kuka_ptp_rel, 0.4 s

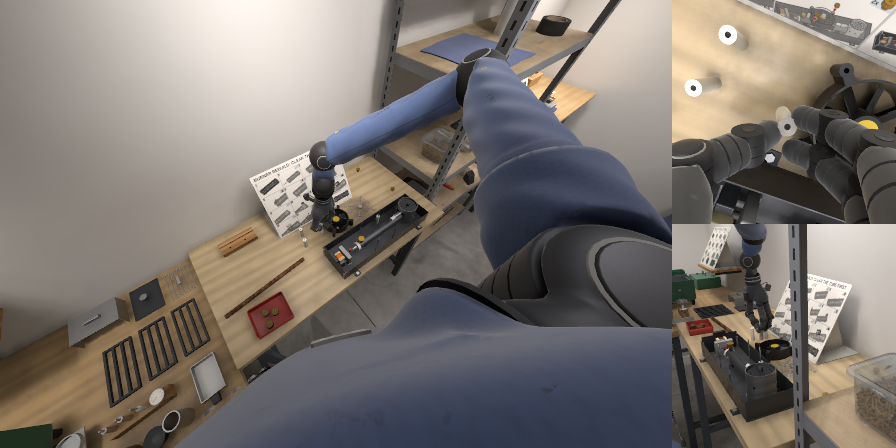R joints 87 41 -118 113 -59 -16 -144, 651 -202 928, 7 4 -100, 53 -85 0, 3, tips 0 -13 175, 15 15 179, -15 9 175. Torso joints 919. Base. Head -24 55. Camera 125 -35 1723, 52 -23 -82, -41 -91 0

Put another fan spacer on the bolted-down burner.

PTP_REL {A1 4.25, A2 9.09, A3 -0.47, A4 6.89, A5 -2.60, A6 0.09, A7 5.84}
GRIP(0.0)
